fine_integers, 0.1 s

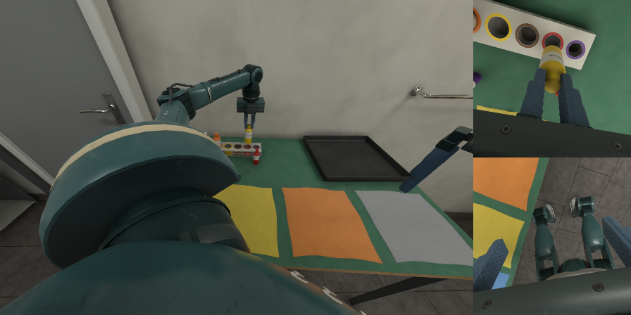R 352 15 349, 0 0 -100, 0 -100 0, 110. L 430 590 162, 0 0 -100, 87 -50 0, 17. Base. Head 60 41. Camera 71 73 521, 37 65 -66, 87 -50 0
35230,1514,34918,-31407,14,7,11000,43014,58971,16223,-27136,-15766,24,1654,0,0,0,10519,7197

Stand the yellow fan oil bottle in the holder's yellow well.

35239,1520,34925,-31410,14,0,11000,39880,61462,16286,-27126,-15786,28,3,6,-15,0,10498,7197
